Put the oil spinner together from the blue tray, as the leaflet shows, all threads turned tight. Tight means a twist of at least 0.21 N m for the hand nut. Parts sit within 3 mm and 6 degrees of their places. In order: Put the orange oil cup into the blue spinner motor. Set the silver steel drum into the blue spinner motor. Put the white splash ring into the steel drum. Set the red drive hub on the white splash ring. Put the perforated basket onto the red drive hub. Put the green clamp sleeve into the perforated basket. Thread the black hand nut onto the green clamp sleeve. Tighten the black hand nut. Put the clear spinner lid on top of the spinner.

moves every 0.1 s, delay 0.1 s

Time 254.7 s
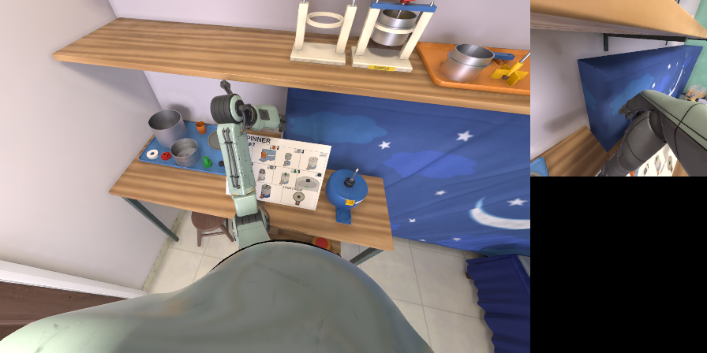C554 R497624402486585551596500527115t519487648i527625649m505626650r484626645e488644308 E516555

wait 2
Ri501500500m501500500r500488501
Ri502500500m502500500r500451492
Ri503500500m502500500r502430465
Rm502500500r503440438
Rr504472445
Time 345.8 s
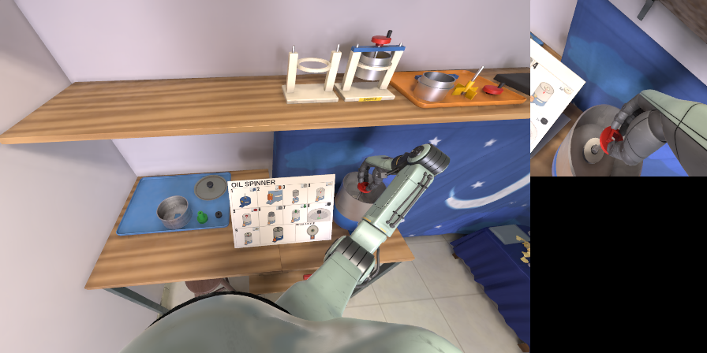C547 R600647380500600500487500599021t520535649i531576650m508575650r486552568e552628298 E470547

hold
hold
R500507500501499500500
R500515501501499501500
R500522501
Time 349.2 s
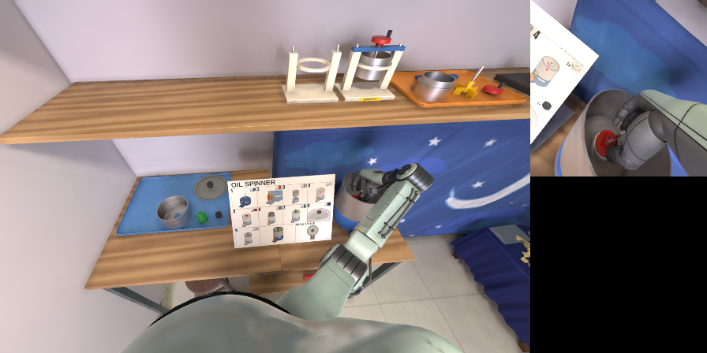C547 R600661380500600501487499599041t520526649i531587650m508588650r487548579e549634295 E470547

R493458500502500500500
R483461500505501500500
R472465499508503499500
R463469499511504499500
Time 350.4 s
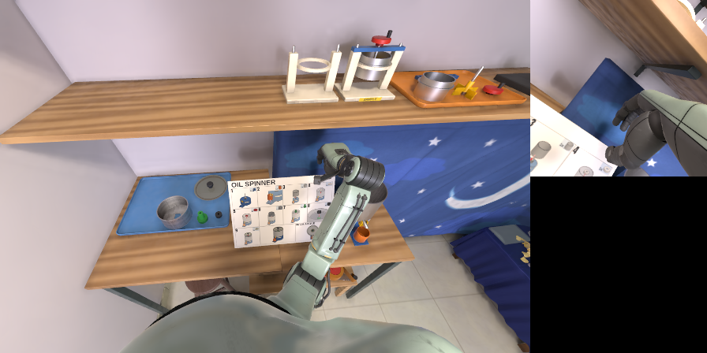C547 R552627381505593535497465594042t520526649i531587650m508587650r487548580e526651290 E470547

R447497500504501502500
R446497501503501502500
R446498501503500502500
R447499501502500502500
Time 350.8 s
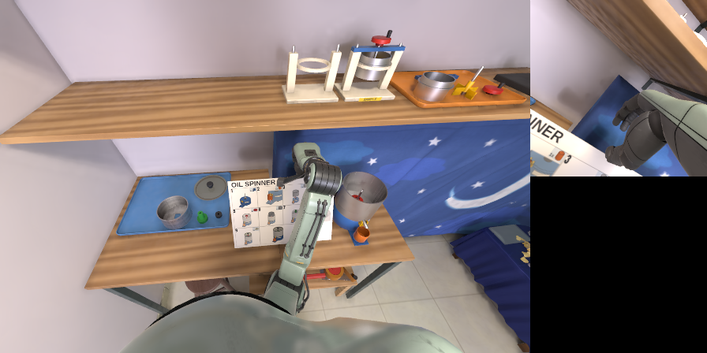C547 R528626382504591541500459591042t520526649i531587650m508587650r487548580e513656287 E470547

R447499501501500502500
R447498502501500503500
R447498502501500503500
R447498501501500503500
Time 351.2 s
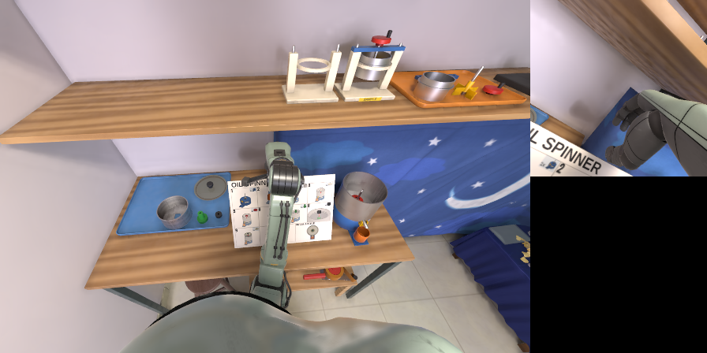C547 R504625383501590543501457590042t520526649i531587650m508587650r487548580e501658285 E470547

R446498500500499503500
R447500499500499503500
R447501499500500503500
R447503498500500503500
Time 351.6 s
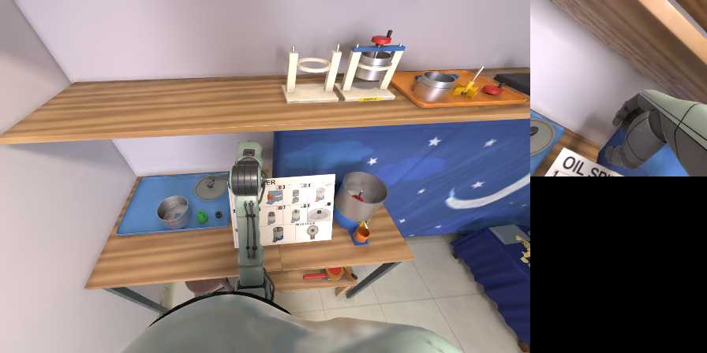C547 R480625383497590543503457590042t520526649i531587650m508587650r487548580e491659285 E470547

R448505497500500502500
R449511496500500502500
R450517496500499502500
R452522497500499502500
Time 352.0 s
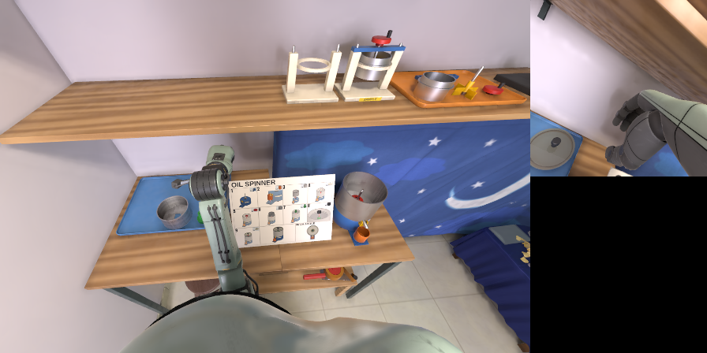C547 R457628382494590543505457590042t520526649i531587650m508587650r487548580e481659283 E470547

R454526498499499502500
R455528498498499502500
R456530498497500501500
R457531498496500501500
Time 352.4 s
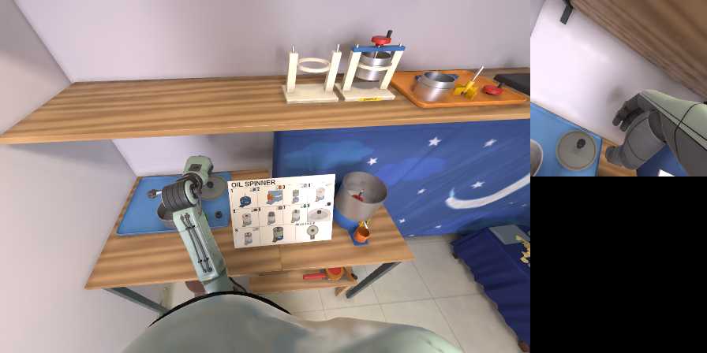C547 R438638381492591541505459591042t520526649i531587650m508587650r487548580e475661277 E470547

R457531498495500500500
R457531498494501499500
R457532499494501498500
R458533499493501498500
